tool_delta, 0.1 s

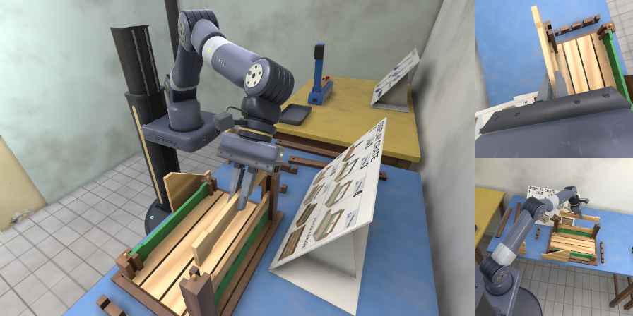R -8 306 310, -27 85 -45, -87 -1 50, 9. Base. Camera 1293, -2 56 83, 100 3 0

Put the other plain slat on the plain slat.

R497499506500500500491 B500500500
